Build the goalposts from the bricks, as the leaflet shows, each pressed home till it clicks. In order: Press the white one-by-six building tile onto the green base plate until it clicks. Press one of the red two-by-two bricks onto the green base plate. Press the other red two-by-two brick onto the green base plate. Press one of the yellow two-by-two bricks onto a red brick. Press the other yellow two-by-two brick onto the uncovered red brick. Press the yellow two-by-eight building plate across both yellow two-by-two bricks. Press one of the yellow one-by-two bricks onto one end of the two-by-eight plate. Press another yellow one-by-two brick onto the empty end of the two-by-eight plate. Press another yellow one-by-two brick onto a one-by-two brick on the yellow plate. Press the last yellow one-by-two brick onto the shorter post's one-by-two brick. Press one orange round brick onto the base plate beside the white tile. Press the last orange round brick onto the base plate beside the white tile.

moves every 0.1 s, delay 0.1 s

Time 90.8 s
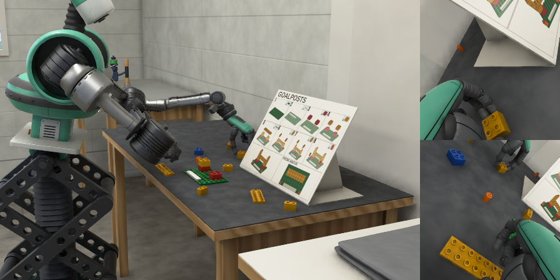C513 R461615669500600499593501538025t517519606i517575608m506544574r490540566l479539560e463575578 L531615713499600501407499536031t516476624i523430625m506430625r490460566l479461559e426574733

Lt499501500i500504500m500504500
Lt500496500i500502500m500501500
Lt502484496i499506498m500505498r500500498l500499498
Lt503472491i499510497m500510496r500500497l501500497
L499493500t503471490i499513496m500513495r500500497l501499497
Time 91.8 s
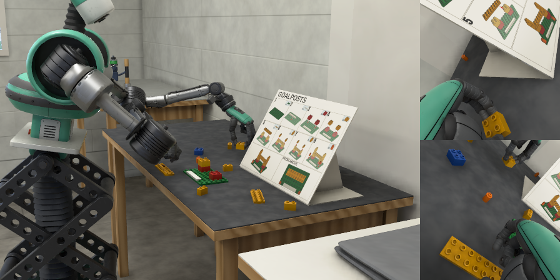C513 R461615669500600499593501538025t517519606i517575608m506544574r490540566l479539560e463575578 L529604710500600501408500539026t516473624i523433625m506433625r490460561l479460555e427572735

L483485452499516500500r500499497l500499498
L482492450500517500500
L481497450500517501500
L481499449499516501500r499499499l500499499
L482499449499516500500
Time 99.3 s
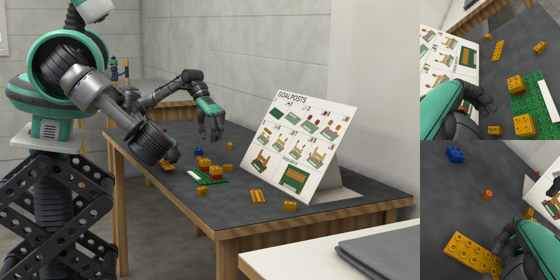C513 R464615667500600500593500538015t517525607i517567608m506544569r490540561l479540555e463574575 L499590674501600498431502572039t515480624i524426626m506426625r490460564l479461559e419576736

R538475483m500500497r500500497l500500498e512480478 L490492552501482501500r500500502
R542478482m500500497l500500498e511479476 L490492552501482501500r500500502
R545481481m500500497r500501498l500501498e508481475 L490492552501482501500
R545483480e505483476 L490494552500483501500
R544487480m500501498r499501498l500501499e503485478 L490496550500483500500e469487515
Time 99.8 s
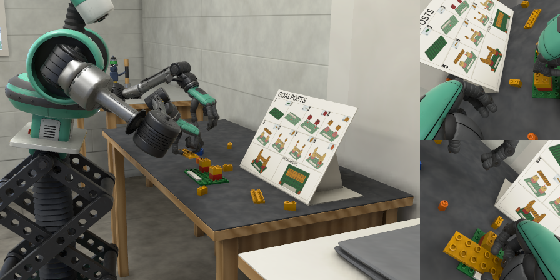C513 R484604659500600500592500538015t517525607i517567608m506544565r491540558l479541552e467566565 L494586699500600499412501548039t515480624i524426626m506426625r490460566l479461559e405570747

R540492481e502487481 L491500547501484500500
R530502486 L493508535501488501500
R519509491r500502499l500501499 L495513522501492501500
R509509496 L497511510
R503504498 L499504504
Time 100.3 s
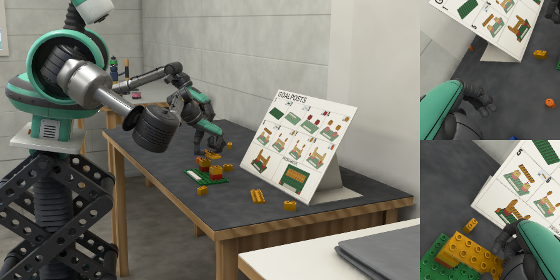C513 R500604652500600500593501538016t517525607i517567608m506545563r490542556l478542551e468561557 L490589718500600499404500528039t515480624i524426626m506426625r490460566l479461559e391565752

R500500500
hold
L500500499
hold
hold
R499500500
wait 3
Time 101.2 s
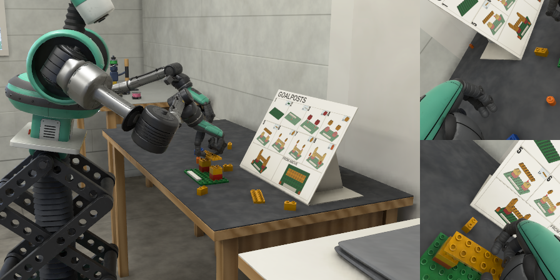C513 R500605652500600500593500538016t517525607i517567608m506545563r490543556l478542551e468562557 L490590718500600500404500528039t515480624i524426626m506426625r490460566l479461559e391565752

R500501501
R500503502500499500500
R500504502
R500505501
R500506500
R500506500
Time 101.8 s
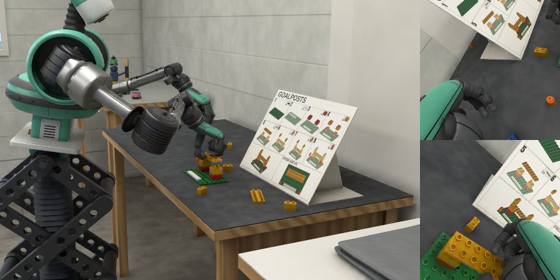C513 R500607652500600500592500539016t517525607i517567608m506545563r490543556l478542551e468562557 L490590718500600500404500528039t515480624i524426626m506426625r490460566l479461559e391565752

R500506500
R500506500
R500505500
R499505500
R499505499
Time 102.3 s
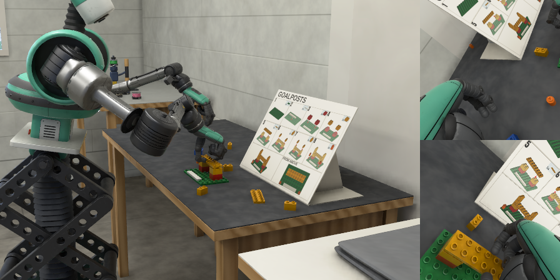C513 R500610653500600500592500539016t517525607i517567608m506545563r490543556l478542551e467563557 L490590718500600500404500528039t515480624i524426626m506426625r490460566l479461559e391565752

R500500500
R500499500
hold
hold
hold
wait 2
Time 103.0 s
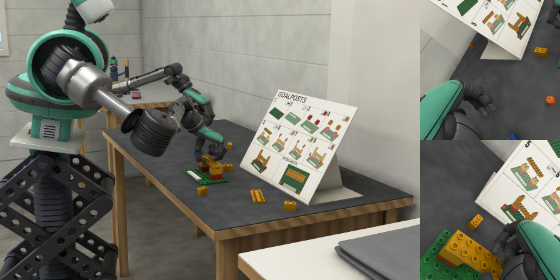C513 R500610653500600500592500539017t517525607i517568608m506545563r490543556l478542551e467564557 L490590718500600500404500528039t515480624i524426626m506426625r490460566l479461559e391565752

Rt500502499i501497499
Rt500499500i500501500
hold
Rt499498500i499502500
Rt499497500i499503500
Rt500498500i500503500m500499502r500499502l500499501
Rm500499506r500499504l500499502
Rm500498507l501498505
R500498499i500500499m500500506r500499506l500499503
R500494499m500500505l501498505
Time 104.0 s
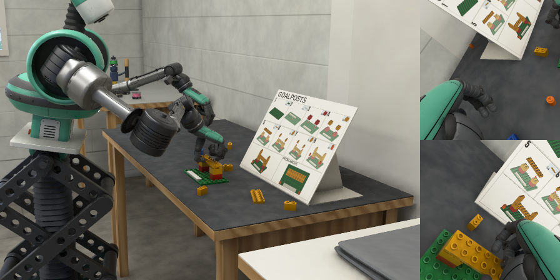C513 R500610653500600500592500539020t517522607i517571608m506543570r490542560l478540554e467564557 L490590718500600500404500528039t515480624i524426626m506426625r490460566l479461559e391565752

R500492500r500499505
R499492501m500500502r500500502
R499494501r500500502l500500502
R500497500
Rm500500501
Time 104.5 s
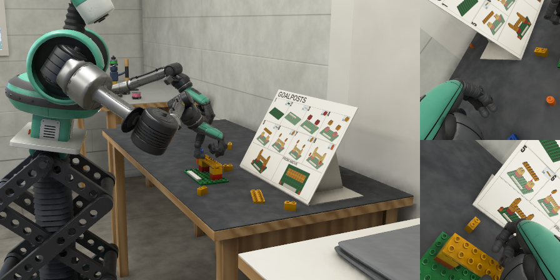C513 R500606653500600500592500539020t517522607i517571607m506543574r490541566l479539559e467563557 L490590718500600500404500528039t515480624i524426626m506426625r490460566l479461559e391565752

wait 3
Rt500504500i500496500
Rt500505500i500495500
hold
Ri501495500
Rt501502500i501495500
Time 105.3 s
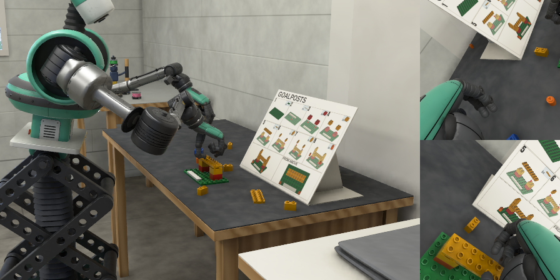C513 R500606652500600500592500539013t517527607i517567607m506543574r490540566l478539560e467563557 L490590718500600500404500528039t515480624i524426626m506426625r490460566l479461559e391565752

Rt501502500i501495500
Rt500503500i500495500
Rt500503500i500495500
Rt500503500i500495500
Rt500503500i501495500
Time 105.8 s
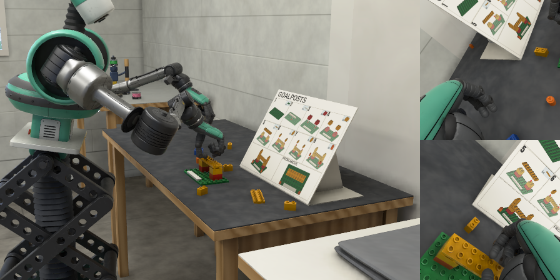C513 R500606652500600500592500539005t517531607i518559608m506543574r490540566l478539560e467563557 L490590718500600500404500528039t515480624i524426626m506426625r490460566l479461559e391565752

Rt500504500i501495500
Rt500504500i501495500
Rt500504500i500496500
hold
R499500500t500503500
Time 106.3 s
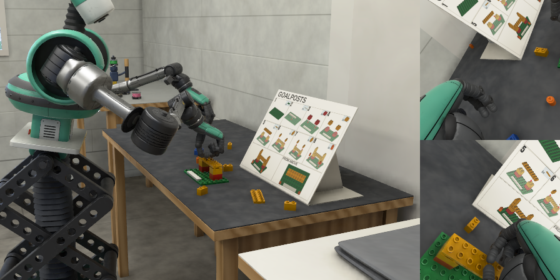C513 R500606652500600500592500539000t518536607i519552608m506543574r490540566l478539560e467563557 L490590718500600500404500528039t515480624i524426626m506426625r490460566l479461559e391565752

R498502500t500504500
R497504501500500499500t500504500
R498505501t500500499
R499505500t501503498i501496498m500500499r500500499l500500499
R500506500m500500497r500500497l501501498
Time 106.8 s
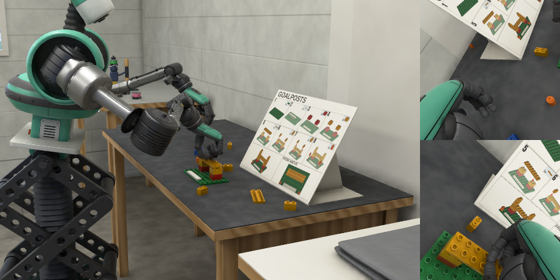C513 R499608653501600500592499539000t517539607i519552608m506543574r490540566l478539560e467564557 L490590718500600500404500528039t515480624i524426626m506426625r490460566l479461559e391565752

R499508500t500503499m500500497l501500497
R499509500t500503498m500500497r500500497l500500498
R498511499499500501500t501505497i501495498m500500497r500500497l500500498
R498513499t501506497m500500497r500500497l500500498
R498514499m500500497r500500497l501501498
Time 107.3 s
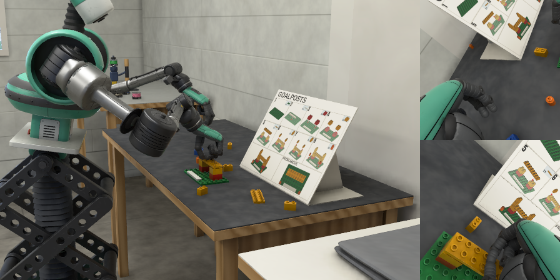C513 R500609653502600501592498538000t518540605i520550606m506543569r490540561l479539556e466564557 L490590718500600500404500528039t515480624i524426626m506426625r490460566l479461559e391565752

R498515499m500500497r500500497l501501498
R498517499m500500497l501501498
R501501501500500500500m500500497r500501498l500500498
Rr500501498l500500498
Rm500501498l500501498
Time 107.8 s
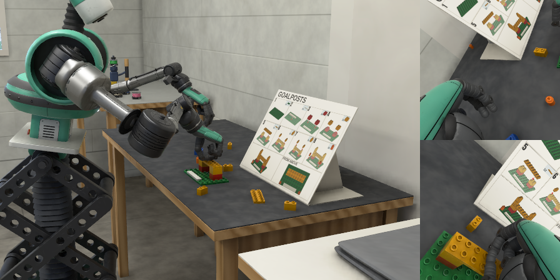C513 R500609653502600502592498538000t518540605i521550606m506543565r490541558l479540553e466565557 L490590718500600500404500528039t515480624i524426626m506426625r490460566l479461559e391566752

Rr499501499l500501499
Ri500495498m500501499
R500502499m500501499r499501499
Rr500501499
R499496500r500501499
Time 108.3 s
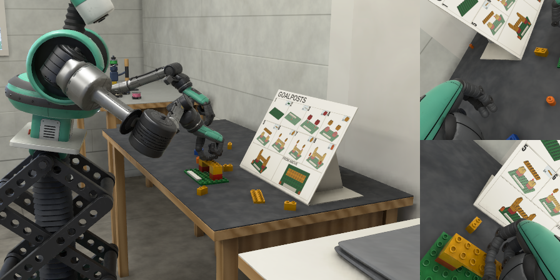C513 R500609653502600502592497538000t518540606i521550607m506545563r490542556l478541551e466564557 L490590718500600500404500528039t515480624i524426626m506426625r490460566l479461559e391565752

R499487500
R500484500 L500500500
hold
hold
hold
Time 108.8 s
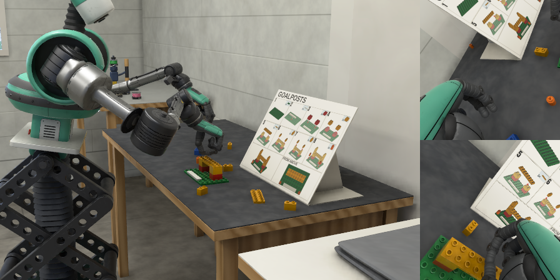C513 R500605653502600501592498538000t518540606i521549607m506545563r490543556l478541551e467563557 L490590718500600500404500528039t515480624i524426626m506426625r490460566l479461559e391565752

hold
R500497500l500501500 L500500498500501500500t500499500i500501500
R500486500t500505498i499497498m500500501r500500501l500500501 L504502490500506500500t500495500i500506500m500504500
R502474497500499500500t500497500i498505500m500499505r500499502l501499504 L510504481500512500500
R511470486500495500500t500491500i498514501m500498508r500498506l501498506 L515506472500518500500t500495500i500506500m500504500
R520473472500490500500t500488501i498516501m500500506r500498508l501498507e498478470 L518508465500522500500t500496500m500504500
R527482461500487501500m500500506e491476461 L520509460500525500500t500499500m500501500
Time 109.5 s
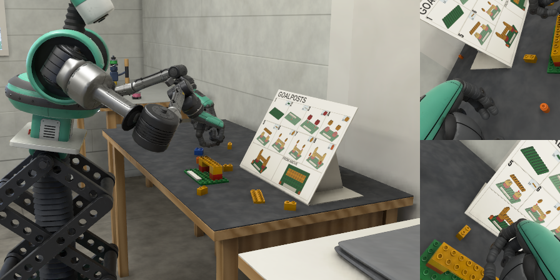C513 R503594649502600501590498543002t518534606i519559608m506543569r490541560l479540556e468557551 L495592709500600500412500547028t516475624i524433626m506431625r490460566l479461559e401569749

R531491455500485501500t500495500m500500505r500500504l500500502 L521509457499526499500t500494499i499504499m500503499r500500499l500500499
R532499454499484500500t500499500i499500500r500500502l500500501 L521509457499526499500t499500500i500501500m500500501r500499500l500500501
R532502454499484500500 L521510458500526500500t500496499i500502499m500502500r500500499l500500499
R532503454500484500500 L522511459500526500500t500501500i500498500r500500501l500500501
R532503454500484500500 L521513460500525499500m500501500
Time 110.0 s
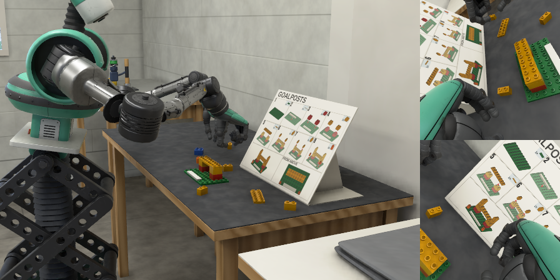C513 R519592626501600500575499566012t517528607i517566608m506543574r490540566l479539560e460549534 L506597687499600500443499582021t515471624i524436625m506434625r490460565l479461559e423573736

R532503454500484500500 L519515461499524499500
R531503454500483500500 L517518465499522500500
R531503454500483500500 L512520476500515500500
R531504454499484500500 L507520487500508499500
R531505456499484500500 L503512495500504499500
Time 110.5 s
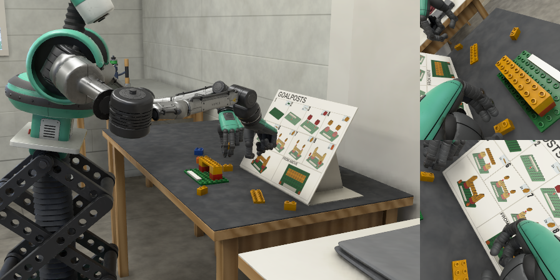C513 R537594601500600501553499585012t517528607i517566608m506543574r490540566l479539560e458547531 L515607670499600500477500597023t515472624i523434625m506434625r490460566l479461560e436573723

R530508457499484500500 L500504499
R529513458499484500500
R525519462500486500500
R516524474500491500500 L500500500
R508524486499495500500
